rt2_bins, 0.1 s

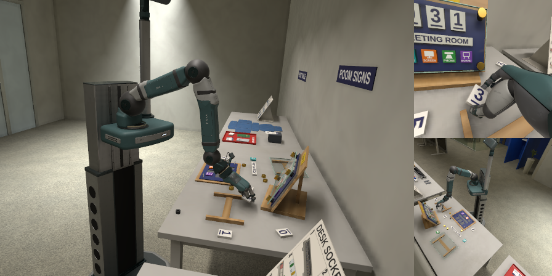R 568 212 39, 14 51 -85, 96 -27 0, 29, tips 15 17 124, 15 77 125, 6 45 63. Base. Camera 1064 -755 606, -58 76 -28, 79 62 5

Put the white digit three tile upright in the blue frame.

0 118 143 130 126 128 139 218 128 128 128 128 128 128 128 128 128 128 128 128
